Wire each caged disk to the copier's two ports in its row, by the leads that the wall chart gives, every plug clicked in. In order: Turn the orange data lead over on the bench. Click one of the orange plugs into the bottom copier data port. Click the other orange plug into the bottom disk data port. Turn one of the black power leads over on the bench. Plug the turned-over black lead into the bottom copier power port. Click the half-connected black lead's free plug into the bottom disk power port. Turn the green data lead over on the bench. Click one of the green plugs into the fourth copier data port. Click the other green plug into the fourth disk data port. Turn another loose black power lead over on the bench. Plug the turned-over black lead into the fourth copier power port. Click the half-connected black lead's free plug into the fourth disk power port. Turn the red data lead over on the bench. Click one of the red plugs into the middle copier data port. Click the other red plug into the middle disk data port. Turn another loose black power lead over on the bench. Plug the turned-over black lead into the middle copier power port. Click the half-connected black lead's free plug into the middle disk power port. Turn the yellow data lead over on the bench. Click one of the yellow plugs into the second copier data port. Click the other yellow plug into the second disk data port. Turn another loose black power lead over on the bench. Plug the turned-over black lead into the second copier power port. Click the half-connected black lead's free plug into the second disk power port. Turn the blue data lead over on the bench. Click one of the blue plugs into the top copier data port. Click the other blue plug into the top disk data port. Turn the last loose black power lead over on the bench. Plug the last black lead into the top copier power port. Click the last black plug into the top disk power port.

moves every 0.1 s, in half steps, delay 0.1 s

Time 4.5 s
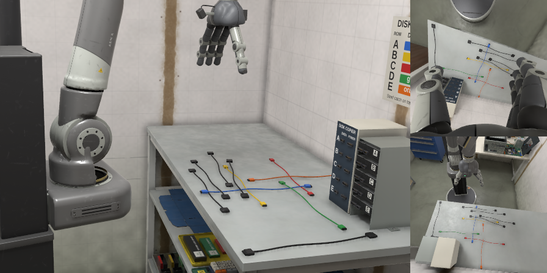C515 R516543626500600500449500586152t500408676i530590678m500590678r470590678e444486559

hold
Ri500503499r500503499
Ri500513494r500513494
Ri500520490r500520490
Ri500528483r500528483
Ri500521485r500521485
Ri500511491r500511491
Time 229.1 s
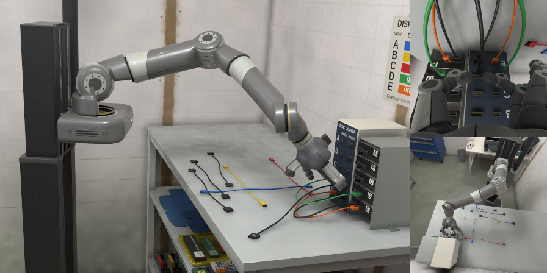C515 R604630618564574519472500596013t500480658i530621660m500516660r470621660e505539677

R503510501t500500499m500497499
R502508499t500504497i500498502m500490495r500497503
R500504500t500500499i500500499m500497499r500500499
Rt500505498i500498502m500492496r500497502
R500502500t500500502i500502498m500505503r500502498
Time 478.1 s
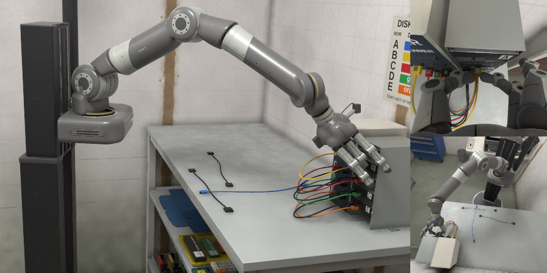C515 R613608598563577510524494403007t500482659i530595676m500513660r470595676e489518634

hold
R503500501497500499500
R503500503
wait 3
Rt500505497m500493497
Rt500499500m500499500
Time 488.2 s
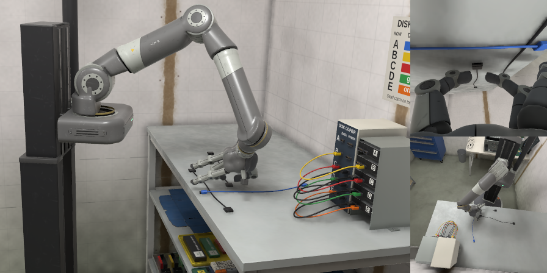C515 R527648664481576562402488484026t500474658i530624657m500524660r470625657e497520668

R500516500
R499506498
hold
R500500500
hold
Rt500507500m500495500
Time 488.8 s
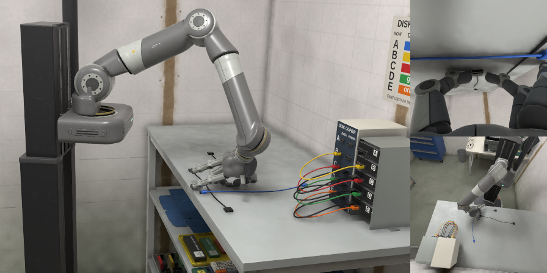C515 R527650664481576562402489484026t500474658i530624657m500524660r470625657e498521668

hold
Rm500495500
Rm500495500
Rt500498500m500498499
Rt500500498i500496503m500495497r500498502
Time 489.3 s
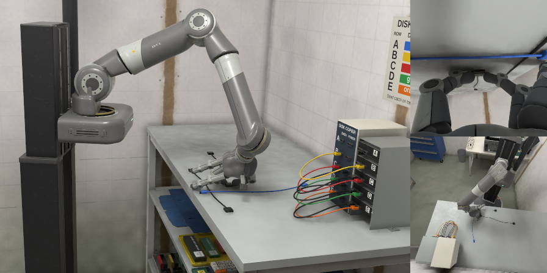C515 R527650663481576562402489484017t500480658i530624657m500519661r470625657e498521668

Rt500501498i500493506m500494496r500493506
Ri500492506r500491507
Rt500504499i500492506m500495498r500492507
Ri500492506r500492506
Ri500492506r500492506
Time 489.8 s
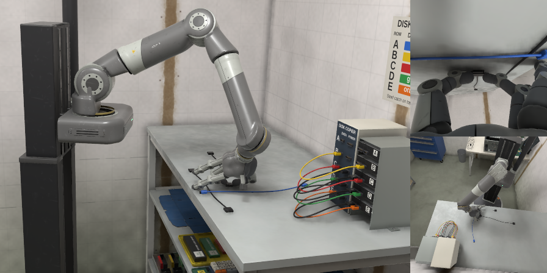C515 R527650663481576562402488484017t500479658i530618662m500518660r470615665e498521668

Rt500504498r500492505
Ri500492505m500494498r500493505
R501496502i500492505r500494504
R501484502497500497500
R499464503490500496500i500492505r500500499
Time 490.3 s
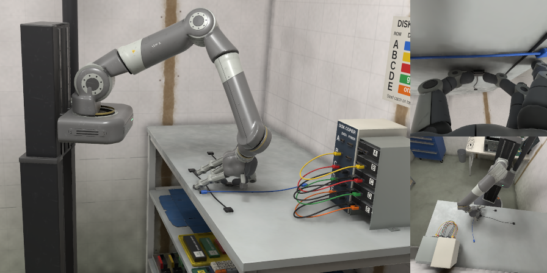C515 R527649664481577561402488484016t500479658i530611667m500519660r470604673e497520669

R499440503483500494500i500492505r500501499
R498418505475498493500i500493504r500499500
R499404507468496491500i500493504r500495503
R499396509464498491500i500494504
R499394507462498492500i500494503r500496502
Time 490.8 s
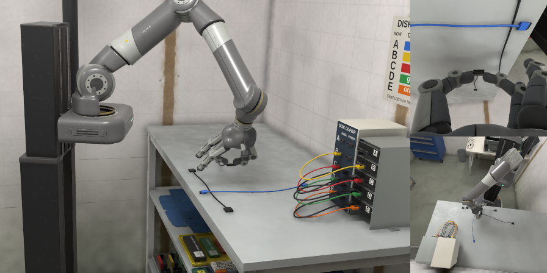C515 R527626664487591539401492486016t500479658i530601673m500519660r470601674e478498685

R499396507463496493500i500494503
R499402509465496495500e399442534
R499406509465498495500m500494497r500498500
R499408507465498495500
R499410507467498494500r500497501
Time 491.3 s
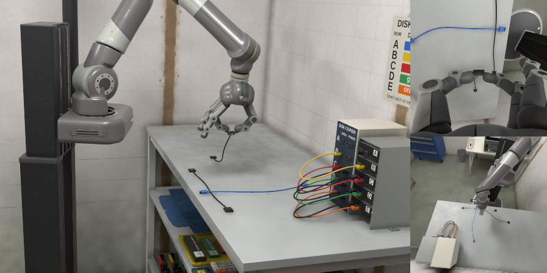C515 R526602666493599510401495486016t500479658i530595676m500519660r470597675e455484693

R500410506467498494500
R500410506465498493500
R500414511465498493500
R497420520467498494500
R497426529467498494500
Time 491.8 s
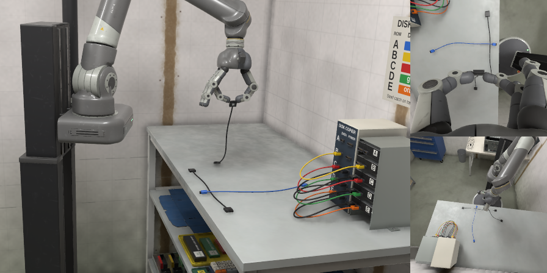C515 R526575668502597477401499485016t500479658i530595676m500519660r470595676e431476694

R493436548467498494500
R489444574467500494500
R488450587473500496500
R487456591482500499500
R488462587
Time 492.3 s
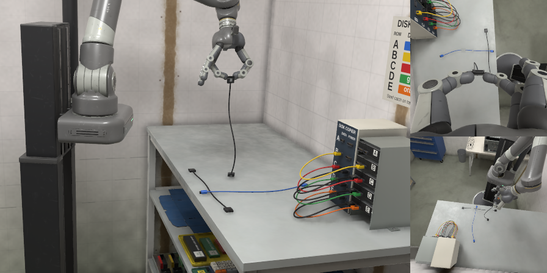C515 R523560687508589455401501484016t500479658i530595676m500519660r470595676e421479706

R487466581
R489466574
R491466562
R495470541
R497478520
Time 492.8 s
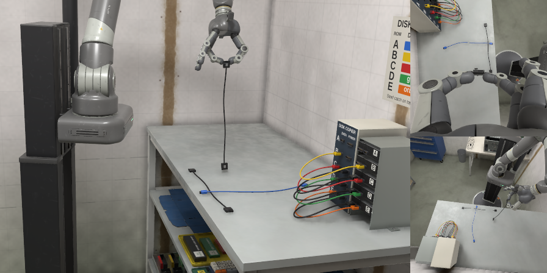C515 R520552704508588454401500484016t500479658i530595676m500519660r470595676e419482712

R501488502
R504496488500498500500
R506500478
R508500471
R509500464e505490481
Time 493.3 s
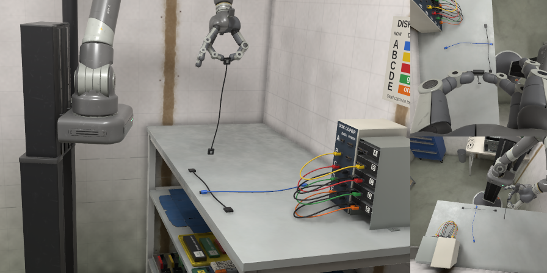C515 R521549702508588454401500483016t500479658i530595676m500519660r470595676e420482711

R510500455e505488476
R514500445500498500500e508490477
R518500437e507490475
R518500428e511490474
R518498417e512490471
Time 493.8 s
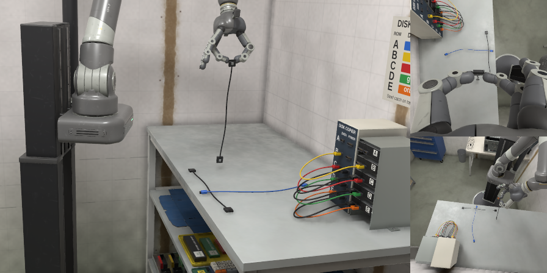C515 R525550686508588454402500482016t500479658i530595676m500519660r470595676e423478704

R522498409e516490470
R526500403499498498500
R528500398
R526498394
R526498394
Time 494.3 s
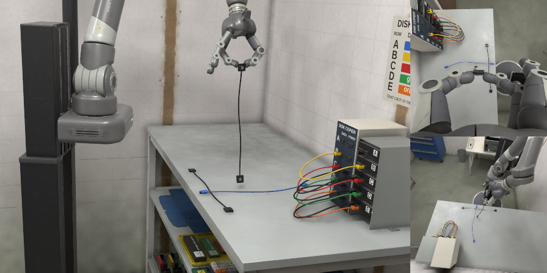C515 R532550661509588454402500481016t500479658i530595676m500519660r470595676e427477698

R527500396500498500500
R529500396
R528498394
R528498394
R526498394499498498500
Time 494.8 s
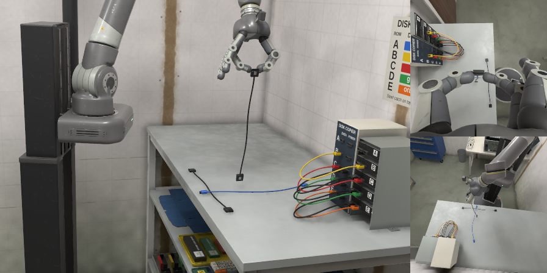C515 R539550632508589454402499481016t500479658i530595676m500519660r470595676e439478694

R526500394
R529500396499498496500
R528500398
R526498403499498498500
R524498410e546516453
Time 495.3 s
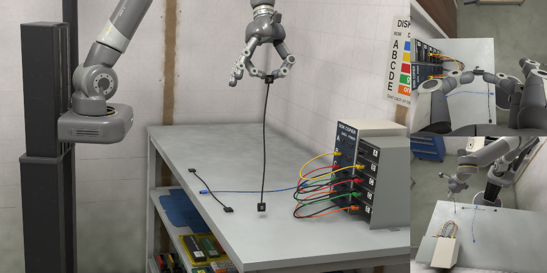C515 R547549600509589454402499480016t500479658i530595676m500519660r470595676e458484685

R523500417e539514452
R520500427499498498500
R518500439
R516500448499498498500
R512500456
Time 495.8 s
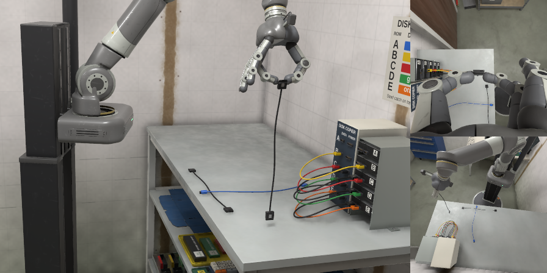C515 R552550581509589455402499479016t500479658i530595676m500519660r470595676e469489674

R509500464499498498500
R508498473
R505500481
R504502488
R501502493499498498500
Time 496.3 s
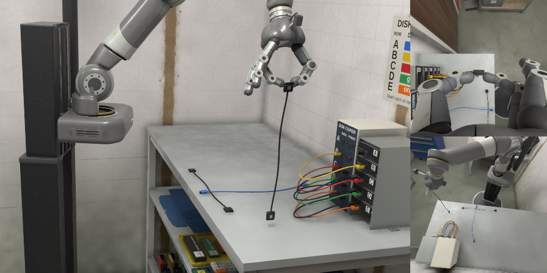C515 R554550574510588454402499478016t500479658i530595676m500519660r470595676e472491670

hold
hold
hold
hold
R491510515
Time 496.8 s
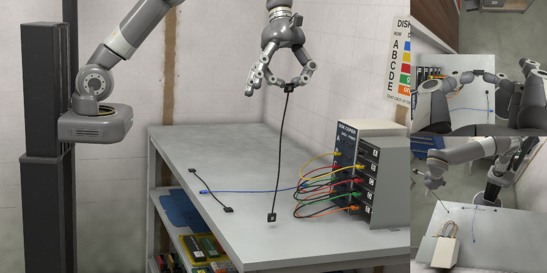C515 R554550573511588454403500477016t500479658i530595676m500519660r470595676e472491669

R480522532t500502499i500501500m500495497r500501500
R473530550i500504499r500503498
R470532564498502501500i500506497m500496498r500506497
R466534576494506500500t500502499i500507496r500507496e449474549
R466532583489508500500i500507496m500497498r500508496
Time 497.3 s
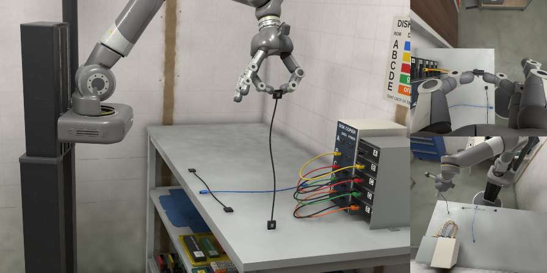C515 R547558588511587452402500479016t500479658i530601673m500518660r470601673e461484680

R469532584487508499500i500507496r500507496
R475534581485510500500i500506496m500497499r500506497
R477540583483512500500t500501499i500505497r500505497
R481548585481514501500i500504498r500504498
R485558586481514501500i500503498r500503498
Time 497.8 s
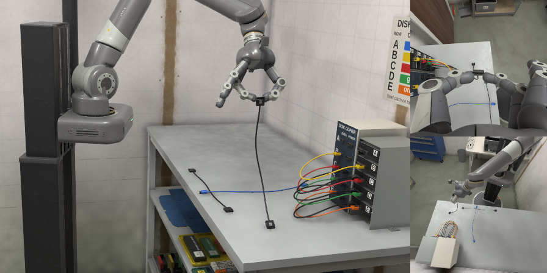C515 R539569611507579439401500488016t500478658i530610668m500518660r470610668e453485700

R490566582482512503500t500502499i500502499m500498499
R494572576482512503500r500501499
R498578574481512501500i500501499r500501499e526570585
R498560555487510501500e519554557
R498526522
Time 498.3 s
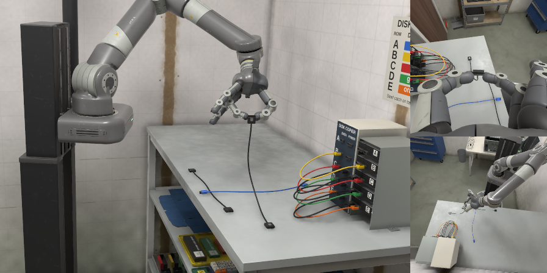C515 R538587631499567426400498500016t500478658i530612667m500518660r470612667e457501723

R500504500501500502500
hold
hold
hold
hold
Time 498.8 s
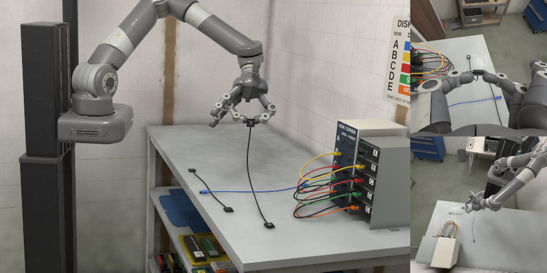C515 R538588631498567426400497500016t500478658i530612666m500518660r470612667e458502723

R500524522496504500500e507540538
R502550547489508500500e514586576
R505564561486508502500e516606582
R504566559486508503500
R505572556486510503500
